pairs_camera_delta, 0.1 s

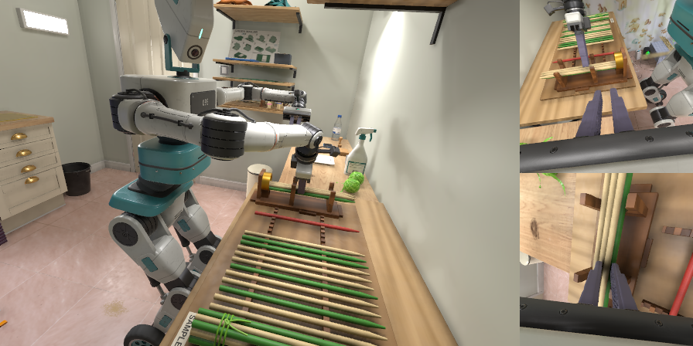R 153 54 899, 5 62 78, -22 77 -60, 17. L 145 -165 1100, -23 82 -53, -97 -16 18, 16. Base. Camera 467, 8 -92 -38

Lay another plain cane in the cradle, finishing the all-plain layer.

R: position x=-2 y=-9 z=-13 rotation rx=-0.2 ry=-0.6 rz=+0.0 grip=+9
